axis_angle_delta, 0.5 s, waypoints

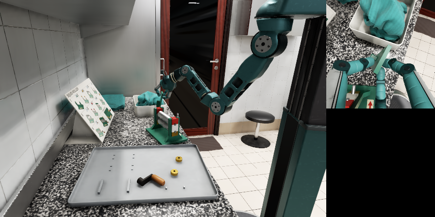R 554 -319 1015, 37 -44 -82, -92 -28 -27, 14, tips 0 -23 150, 10 6 153, -9 5 151. Base. Camera 334 875 1358, 17 -93 -33, -98 -18 1

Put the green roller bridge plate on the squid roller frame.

position: 0.1 0.0 -0.1; rotation: 0.87 0.35 0.35 0.2; gripper: 1.3; thumb: 0.0 0.4 0.1; index: 0.3 0.2 -0.2; middle: -0.1 0.1 0.1
base: 0.0 0.0 0.0
